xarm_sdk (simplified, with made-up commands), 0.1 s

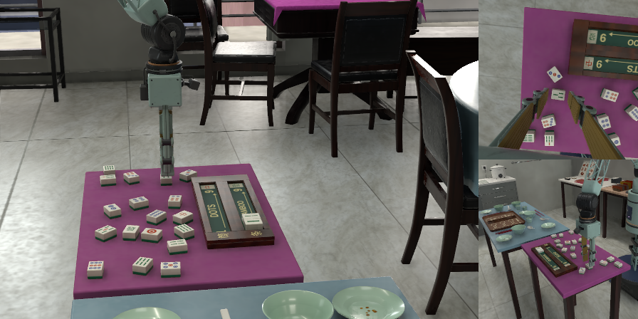R 597 673 57, 0 0 -100, 40 -92 0, 55. Base. Camera 1344 -1052 736, -29 90 -34, 95 31 0
arm.set_servo_cartesian([597.2, 673.5, 56.8, -179.9, 0.1, 23.6])
arm.set_gripper_position(263)
base.move(0.0, 0.0, 0.0)

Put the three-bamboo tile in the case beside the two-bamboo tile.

arm.set_servo_cartesian([597.2, 673.5, 49.3, -179.9, 0.1, 23.6])
base.move(0.0, -0.2, 0.0)
